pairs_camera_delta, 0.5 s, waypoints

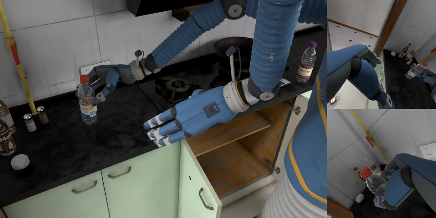R -314 -51 1267, -54 77 -34, -80 -36 48, 59, tips 27 30 198, 37 115 200, 7 117 200, -22 111 194. L 30 14 997, -41 11 91, 77 -50 40, 154, tips 26 17 196, 37 -167 199, 7 -168 200, -22 -169 194. Camera 1705, -1 -80 -60

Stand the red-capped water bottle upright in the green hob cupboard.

R: position x=+199 y=-21 z=-46 rotation rx=-0.2 ry=-8.5 rz=-6.8 grip=-15 thumb thumb_x=+1 thumb_y=+7 thumb_z=-1 index index_x=+0 index_y=-5 index_z=-1 middle middle_x=+0 middle_y=-3 middle_z=-1 ring ring_x=+0 ring_y=+0 ring_z=+0 | L: position x=+0 y=+0 z=+0 rotation rx=+0.0 ry=+0.0 rz=+0.1
